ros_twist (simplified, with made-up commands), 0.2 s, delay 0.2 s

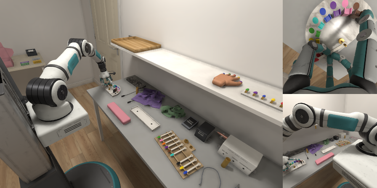R 576 452 49, 8 -14 -99, -97 20 -11, 6, tips 0 -11 133, 103 -34 137, 7 9 133, -7 9 134, -104 -33 137. Base. Camera 17 -599 745, 58 59 -57, 73 -68 4

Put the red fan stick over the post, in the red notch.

twist: {linear: {x: 0.000, y: -0.001, z: -0.014}, angular: {x: -0.14, y: -0.06, z: 0.02}}
gripper: {position: 0.000}
thumb: {thumb_x: 0.000, thumb_y: 0.000, thumb_z: 0.000}
index: {index_x: 0.000, index_y: 0.000, index_z: 0.000}
middle: {middle_x: 0.000, middle_y: 0.000, middle_z: 0.000}
ring: {ring_x: 0.000, ring_y: 0.000, ring_z: 0.000}
little: {little_x: 0.000, little_y: 0.000, little_z: 0.000}
cmd_vel: {linear: {x: 0.000, y: 0.000}, angular: {z: 0.00}}
